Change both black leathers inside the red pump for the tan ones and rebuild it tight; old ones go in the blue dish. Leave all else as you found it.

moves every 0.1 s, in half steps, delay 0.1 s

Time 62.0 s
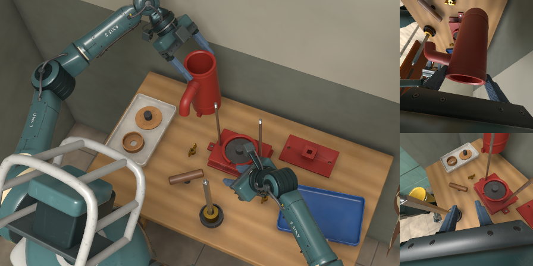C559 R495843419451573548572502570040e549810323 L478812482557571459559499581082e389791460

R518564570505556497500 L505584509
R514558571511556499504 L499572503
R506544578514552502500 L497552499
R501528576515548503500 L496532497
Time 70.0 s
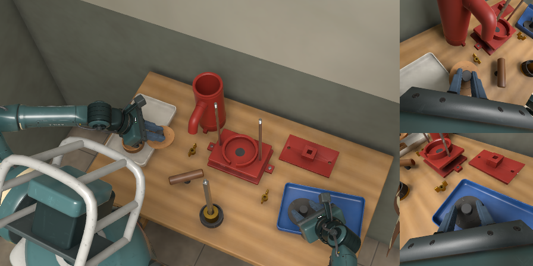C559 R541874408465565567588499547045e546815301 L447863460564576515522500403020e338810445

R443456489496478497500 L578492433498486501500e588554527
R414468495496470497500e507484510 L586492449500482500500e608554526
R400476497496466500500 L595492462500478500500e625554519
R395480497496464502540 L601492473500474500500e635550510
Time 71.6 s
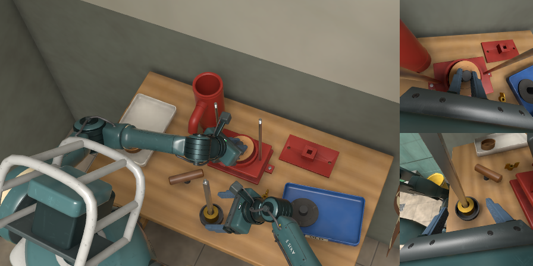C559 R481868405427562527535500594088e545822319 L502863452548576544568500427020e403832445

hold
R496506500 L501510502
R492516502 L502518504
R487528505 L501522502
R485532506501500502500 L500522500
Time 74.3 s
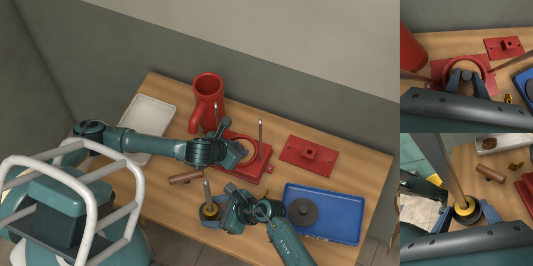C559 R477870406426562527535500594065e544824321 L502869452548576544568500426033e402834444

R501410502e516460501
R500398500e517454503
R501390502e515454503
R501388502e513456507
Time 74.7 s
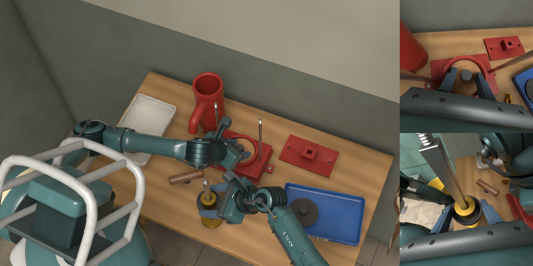C559 R477851406426562527535500594065e547817321 L502869453548576544568500426044e402834444

R499386503e512454510 L499498498
R498388501501500502500 L495486496
R499388503 L487474491
R501396502 L465462480499510503500
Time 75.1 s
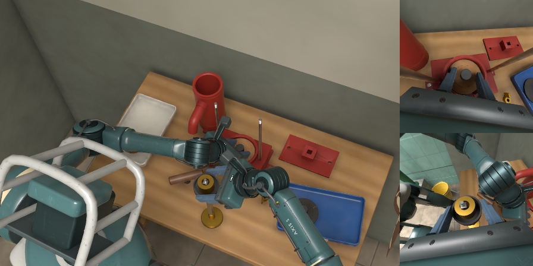C559 R477827406426562527535500594065e550807323 L501868452548576544568500426044e402834444

R504412503 L443460468497522504500
R521446501500504500500 L419470465497534504500
R539482498499508498500 L401488470497542504500e385472530
R566516498499514498500 L394500487497544504500e366464524
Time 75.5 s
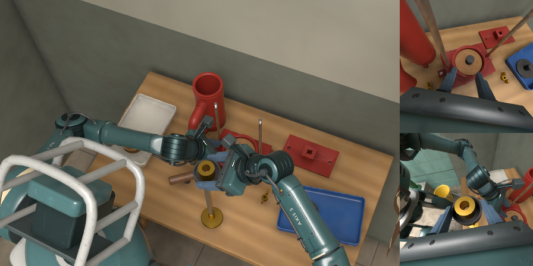C559 R480812406427562529536500593065e550800325 L487861446554577534553500415044e390831449

R587538498498518496500 L390506505497542504500
R597550497498520496500 L394510516497540504500
R598552495498522496500 L394512521498540501500
R603552495499522498500 L391514524498544501500
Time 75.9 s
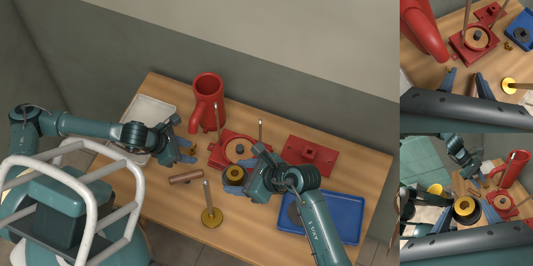C559 R498820405433564537548500587065e551801315 L465862447559579515525500403044e362823452

R601550496499522498500 L395514527498548501540
R595548496499520498500 L413516531497550499540
R589544497499518498500 L427516533496550500540
R586542497500518500500e496500479 L438516532495552498500
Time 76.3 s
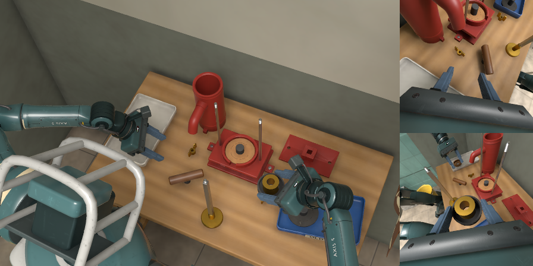C559 R519831405440565547561500579065e550803305 L444865453561579493491498400062e338810446

R592544496502520499500e496498479 L443516534494558496500
R598548495502522499500 L447516532491560491500
R599548496501522502500 L449514533491560487500
R597550497502520504500 L448514534491558482500
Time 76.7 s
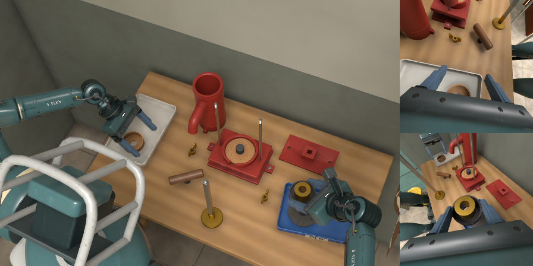C559 R539840404447564556572500569065e549804301 L432868460555576465452494412088e337809444

R595556496504520503500 L447514536489556479500
R581568497503518501500 L454514533489548479500
R562584498503514501500 L467510524491536482500
R537596497 L480504513496522488500
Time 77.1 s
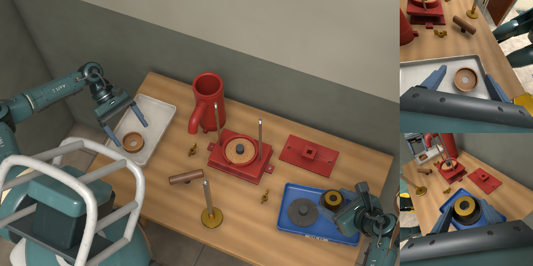C559 R558854404454562564581500559065e548808302 L421871467548564440423498436088e344815447

R516600496500504500500 L491502505
R504586498 L496500502500502500500
R498562501
R498540501
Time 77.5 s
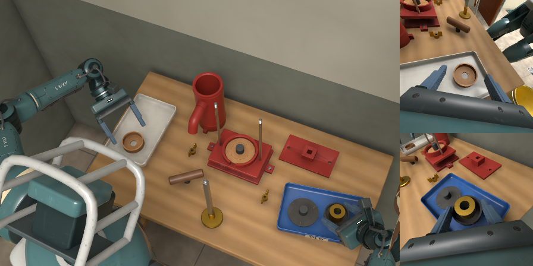C559 R561873404455562565583500556065e547817307 L420871468546561436419500442088e347817448

R499526498
R502514499
hold
hold
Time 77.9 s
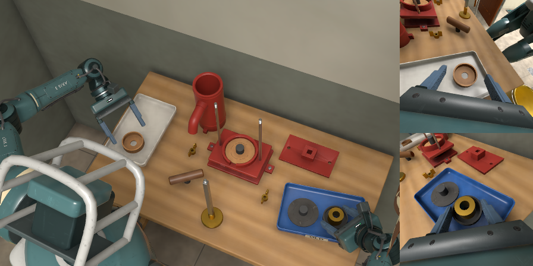C559 R561878404455561565583500556065e546819309 L419871468546561436419500442088e348817449

R499506498500500500511
hold
R500504500
L500500500
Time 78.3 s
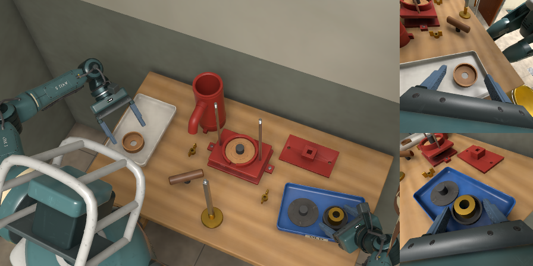C559 R561878404455561565583500556076e546820309 L420871468546562436419500442088e348817449

R500500500 L500502500
R500490500 L503508496
R500480500 L505514493
R501474502 L507524487
R501476502500500500460 L508532485
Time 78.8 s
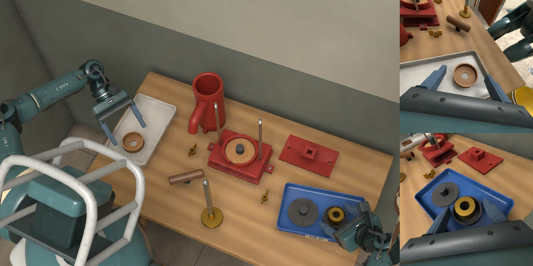C559 R561876404455561565583500556076e546819308 L420873467546562436419500442088e348817448

R501484502500500500460 L509530487
R498496501500500500460 L504518491
R498500501500500500460 L502510495
R500500500500500500460
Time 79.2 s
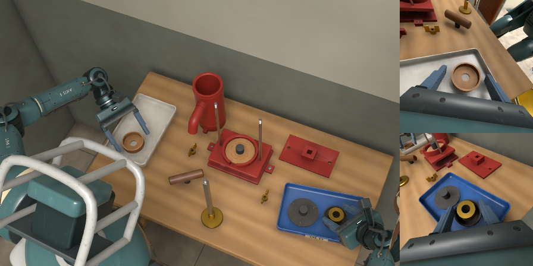C559 R561873404456561565583500556053e546817308 L422878465546561436419500442088e349820448

R500500500500500500460
R500500500500500500490 L500498500500500500467
R500500500500500500490
R500500500500500500490
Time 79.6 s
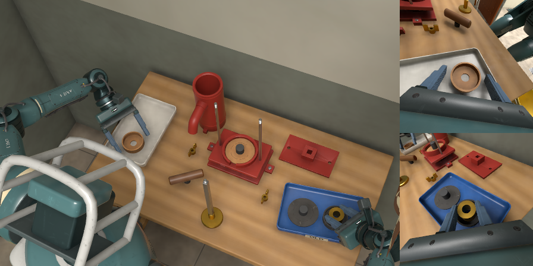C559 R561873404456561565583500556040e546817308 L422879464546562436419500442084e349820448

hold
hold
hold
hold
